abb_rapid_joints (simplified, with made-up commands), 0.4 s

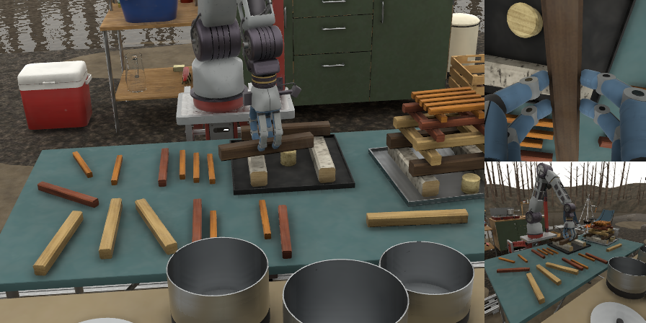R joints -15 19 126 0 35 3, 709 111 105, 0 0 -100, 98 21 0, 28, tips 18 -22 146, 18 22 146, -18 22 146, -18 -22 146. Torso joints 357. Base. Camera 2272 9 820, -90 2 -44, 5 100 -4
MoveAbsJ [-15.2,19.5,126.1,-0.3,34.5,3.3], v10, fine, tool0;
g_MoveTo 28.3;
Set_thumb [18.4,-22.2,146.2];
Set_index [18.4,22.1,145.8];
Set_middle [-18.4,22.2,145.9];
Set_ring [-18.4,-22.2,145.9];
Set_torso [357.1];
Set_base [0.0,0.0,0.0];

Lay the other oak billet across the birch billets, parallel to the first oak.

MoveAbsJ [-22.1,23.0,121.4,0.2,35.7,22.0], v200, fine, tool0;
g_MoveTo 13.7;
Set_thumb [18.4,-6.8,140.7];
Set_index [18.4,1.3,137.5];
Set_middle [-18.4,0.5,137.5];
Set_ring [-18.4,-1.6,137.6];
Set_base [0.0,0.2,0.0];
